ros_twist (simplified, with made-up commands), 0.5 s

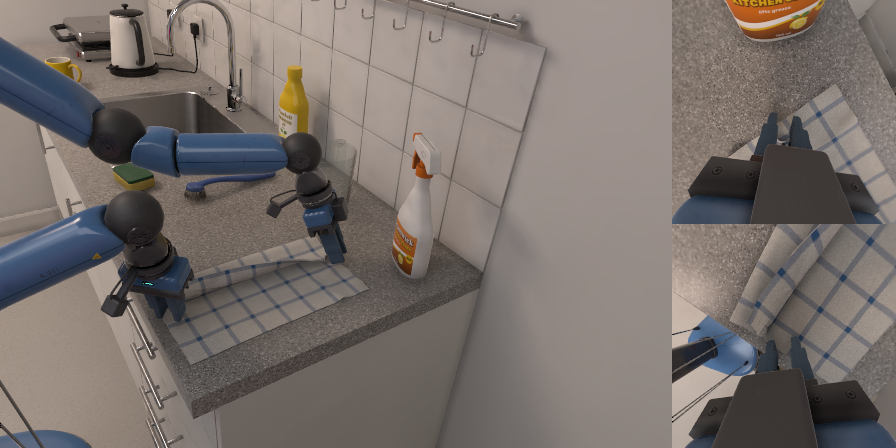R 522 129 28, -1 26 -97, 100 2 0, 21. L 762 369 28, 36 3 -93, 4 -100 -1, 20. Camera 879 -470 631, -12 84 -53, 98 19 7

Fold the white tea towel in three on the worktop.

right_twist: {linear: {x: 0.017, y: -0.015, z: 0.053}, angular: {x: 0.01, y: 0.00, z: -0.56}}
right_gripper: {position: 0.021}
left_twist: {linear: {x: 0.014, y: -0.015, z: 0.057}, angular: {x: 0.00, y: -0.11, z: 0.02}}
left_gripper: {position: 0.020}
